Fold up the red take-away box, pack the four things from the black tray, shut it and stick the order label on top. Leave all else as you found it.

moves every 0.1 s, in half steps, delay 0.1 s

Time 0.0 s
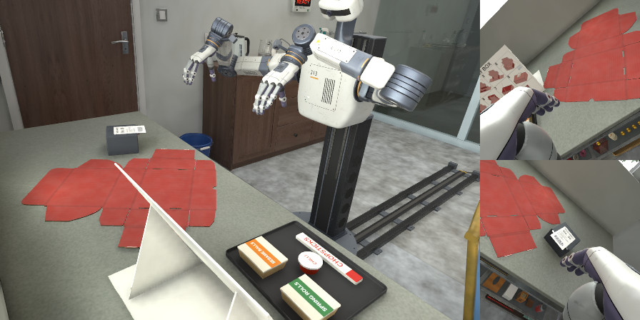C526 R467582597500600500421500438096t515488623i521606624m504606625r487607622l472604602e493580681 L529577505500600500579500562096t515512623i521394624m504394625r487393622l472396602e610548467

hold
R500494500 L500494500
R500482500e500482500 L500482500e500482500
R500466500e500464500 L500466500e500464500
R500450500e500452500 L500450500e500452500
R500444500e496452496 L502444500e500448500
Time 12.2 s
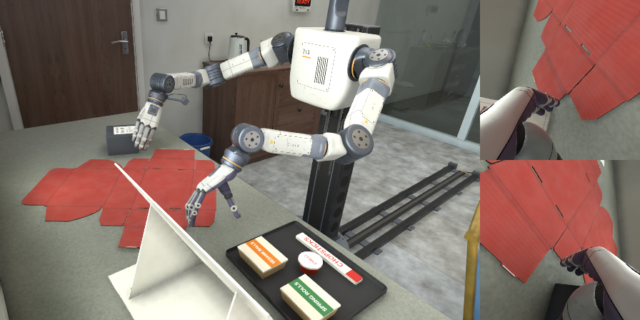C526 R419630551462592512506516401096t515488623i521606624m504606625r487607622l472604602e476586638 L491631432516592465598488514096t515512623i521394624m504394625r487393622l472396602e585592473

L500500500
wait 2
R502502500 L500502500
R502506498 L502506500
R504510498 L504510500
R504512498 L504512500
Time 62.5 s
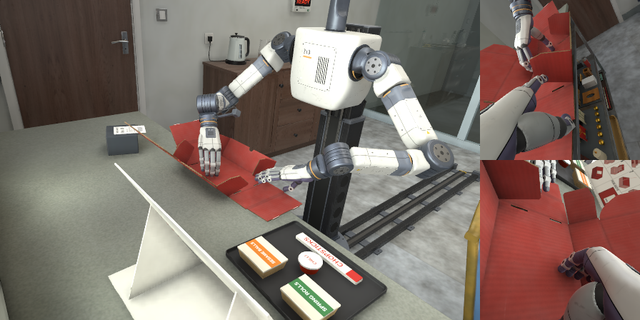C526 R485638516499600499517499402081t515498625i521593626m504595625r487598621l472596606e490607619 L545639474484598509584518448072t532439613i529356595m504347602r482356598l460377585e648602477

Rt500502500m500501501 L449508423498486496500
Ri500502500 L425508453498490496500
Rt500501500 L422498501498498496500
L435490540498504498500
Rt500501500i500502499 L452490559498512500500
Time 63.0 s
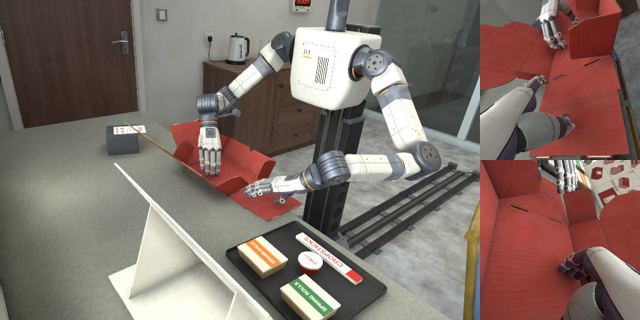C526 R485638516499600499517499402082t515498625i521594626m504594625r487598621l472596606e490607619 L534639460486599507588516456072t531439613i527357596m504347602r482356598l460377585e635603474

L458498559500520500500i499501503
L458508553500526500500
L453516543498528496500i500500501m502499500
L442520524493530491500i500500499m502500501
Rm500503500 L435520506491530487500i501498497m502500501
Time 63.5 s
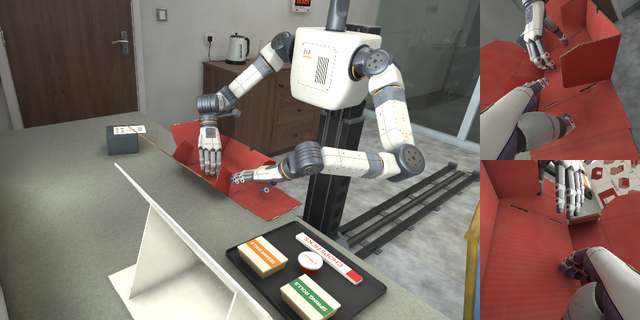C526 R485638516499600499517499402083t515497624i521596625m504594625r487598621l472596606e490607619 L524639473488599508580515442072t532439613i526358599m504346602r482356598l460377585e624606474

L454514497493520490500i501497496m501501501
Rt501501500 L478508495i501495494m499500499r500499499
L496506496498502498500m499498497
Rm500502501 Li500498497m499495494r500499499
hold
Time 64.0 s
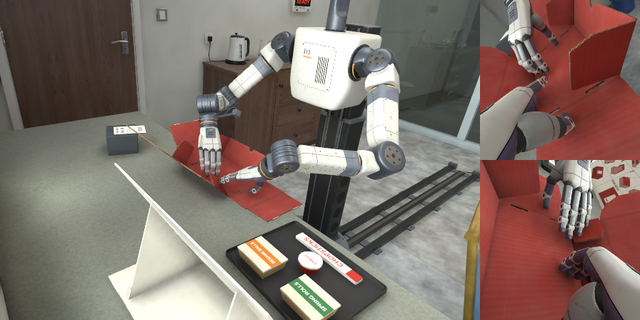C526 R485638516499600499517499402083t514497624i521596625m504595624r487598621l472596606e490607618 L516641474495600505572507431071t532437613i527354595m505349605r482355597l460377585e610604473

L498504496i500502502
L520498475504492504500i500502502m500500499r500501501
L548492447509486509500
L573488431511478513500m500502502
L583490431511472513500m500502502r499501501
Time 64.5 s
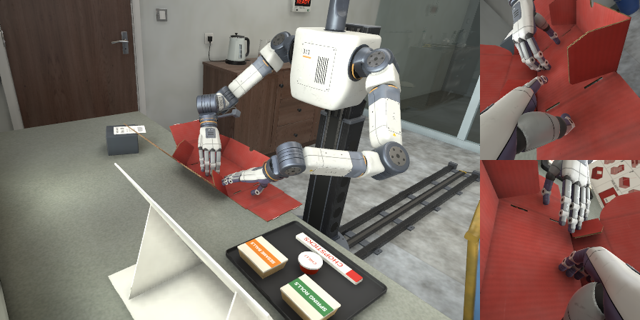C526 R485638516499600499517499402083t515497624i521596625m504594624r487598621l472596606e490607618 L520640470492599507574511434073t532438613i527356596m505345600r483355597l460377585e615604473

L577496451507472509500
L546500475504482504500r500499500
hold
hold
L496504498
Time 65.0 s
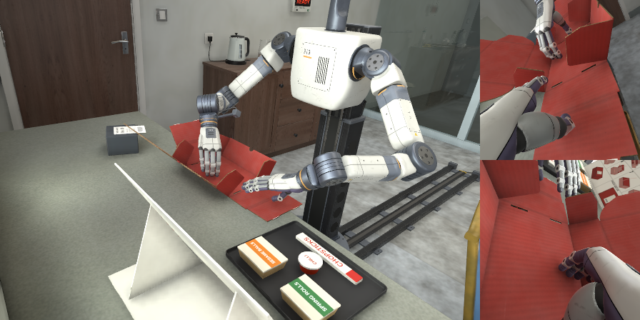C526 R485638516499600499517499402083t515497624i521596625m504594624r487598621l472596606e490607619 L534638460483598510583520448072t532438613i527356596m505347602r482355597l460377585e633603473

hold
R498502498500500500500 L498502498
hold
hold
hold
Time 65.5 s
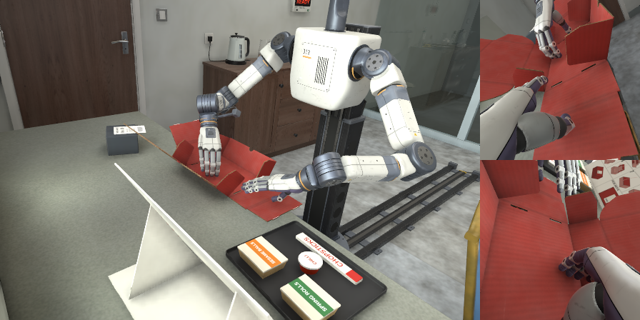C526 R485638516499600499517499402083t515498624i521596625m504595625r487598621l472596606e490607618 L534638460483598510583519447072t532438613i527356596m505347602r482355597l460377585e633603473

R500504502
R498506502
R496518504500500498500 L498502500
R494530506 L502502500500498500500
R495534508 L524502496502490502500
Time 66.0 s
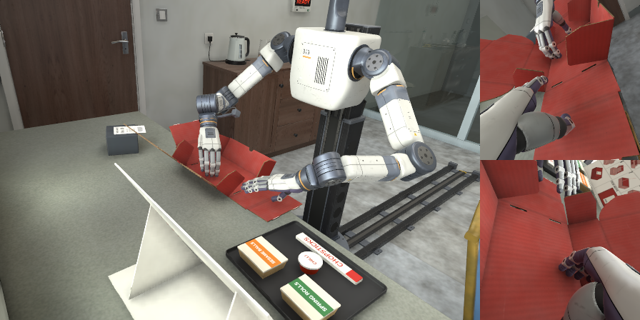C526 R485638516499600498518498402083t516498624i521596625m504596625r487598621l472596606e490607618 L534638460483598510583519447072t532438613i527356596m505347602r482355597l460377585e633603473

R495534508502500498500 L548506495502478502500
L571510515504472506500
L583512543503472508500
L586514566503474510500
L583512574503476508500
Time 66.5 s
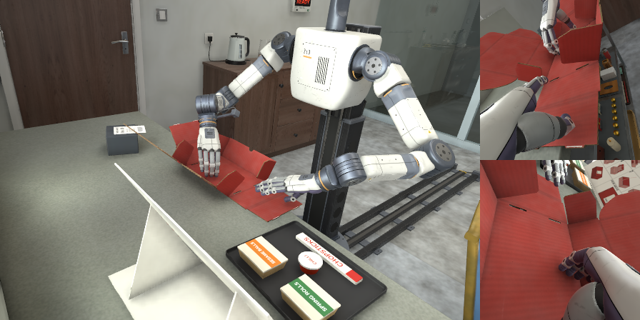C526 R485638516500600499518499402083t516498624i521596625m504596624r487598621l472596606e490607618 L547639463478597509589524462072t532438613i527356596m505347602r482355597l460377585e652602478

L583514578505476508500
L579518577505476508500e608476591
L569530573505472510500
L556544564503468512500
L539556553501466512500
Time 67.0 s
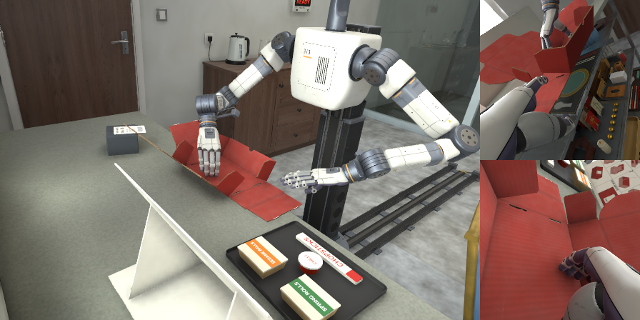C526 R485638516500600499518499402083t516498624i521596625m504596624r487598621l472596606e490607618 L566642481467594506593533483072t532438613i527356596m505347602r482355597l460377585e679596498

L523566544501464514500
L500578532501464514500
L481584521499466512500
L450562493499474508500e443574568
L428526467500486504500
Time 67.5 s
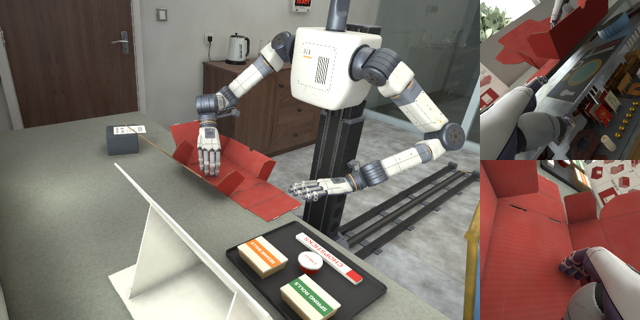C526 R485638516500600499517499402083t516498624i521596625m504596624r487598621l472596606e490607618 L570658491456590495589544510072t532438613i527356596m505347602r482355597l460377585e684604526

L438476460500502500500
L466442472500514496500
L481428481500526494500m499499499
L479436485501532492500m498499499e494480409
L473446482501534490500m498499499
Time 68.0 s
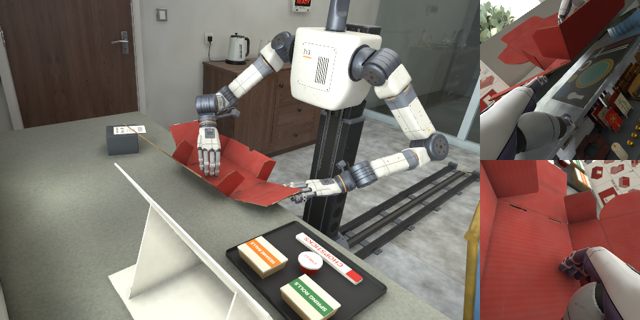C526 R485638516500600499518499402083t516498624i521596625m504596624r487598621l472596606e490607618 L560653485456590496589544508071t532438613i527358598m505347603r482355597l460377585e675612522

L469454484501534490500i499496496m500499500
L465462486501536490500i498495495m501500500
L461468487499536490500i499494493
L457474489499536490500i500494492
L452476491499534490500i502496494
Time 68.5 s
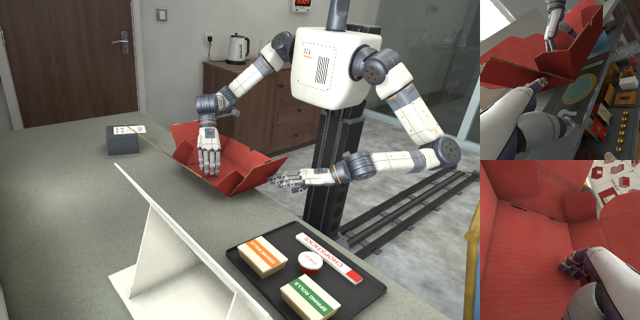C526 R485638516500600499517499402083t516498624i521596625m504596624r487598621l472596606e490607618 L554642482464593507591537481072t532438613i525356597m504347602r482355597l460377585e668607499

L446476497497534490500i504496494
L444478502495530488500i505496494
L458486505497520492500i505496494
Li504496494
Li501496493
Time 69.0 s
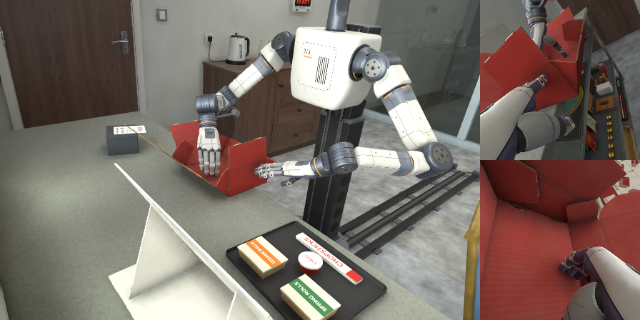C526 R485638516500600499518499402083t516498624i521596625m504596624r487598621l472596606e490607618 L543637481475596512586528457074t532438613i529353592m504347602r482355597l460377585e652607484

Li498497495m500498498
Li495498496m501498499
Li494498497
R496504500500500500500 Li498501502m502498498
Li501502503m502497496
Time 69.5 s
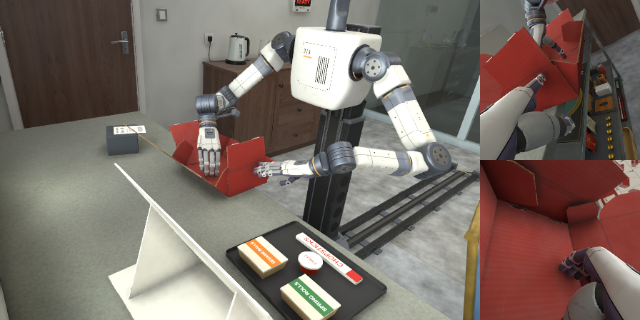C526 R485638516500600499518499402083t516498624i521596625m504596624r487598621l472596606e490607618 L543637482475596513586528457074t532438613i526351589m504347603r482355597l460377585e651607484

R496504498 Li502504506m503496495
Li501504505m501495493
Lm500496493
Li500502502m498495493
Li500501501m497495493
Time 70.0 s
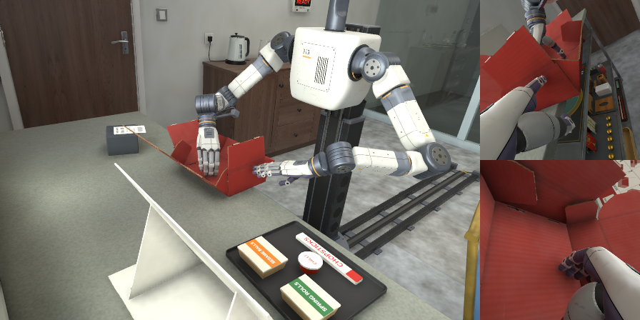C526 R484638515499600499517499402083t515498624i521596625m504595625r487598621l472596606e490607618 L542637482475596513586528457074t532438613i526355595m506344599r482355597l460377585e651607484

R498500500500500500500 Li500501501m497495493
Lm498496493
Lm500498496
Lm502498497
Lm504498497
